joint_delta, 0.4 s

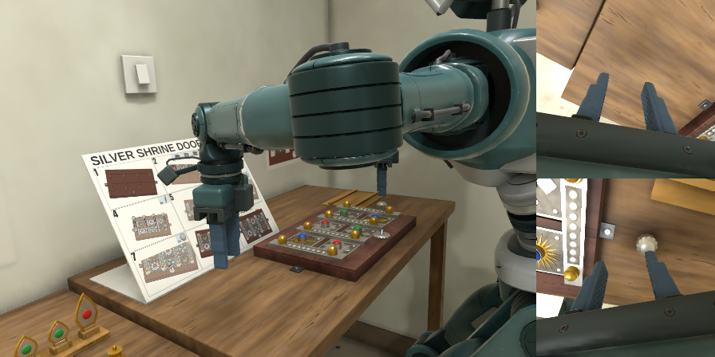R joints 92 64 -105 131 -97 80 -138, 329 -233 79, -1 0 -100, 44 -90 -1, 46. L joints 85 92 -90 121 -92 86 -131, 330 410 113, 0 0 -100, 34 -94 0, 40. Torso joints 349. Base. Camera -88 834 359, 60 -77 -21, -80 -60 -5

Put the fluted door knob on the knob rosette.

R492541487474480482396500 B500500500
